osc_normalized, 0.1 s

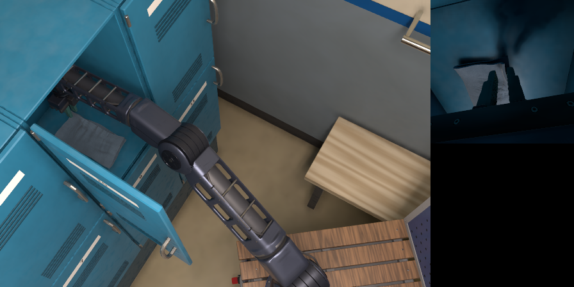R 822 -763 1057, 8 12 -99, -56 -82 -15, 17. Camera 342 80 2565, 0 -40 -92, -99 12 -5

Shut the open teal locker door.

[-0.049, 0.050, 0.090, -0.024, 0.005, -0.077, 0.69]
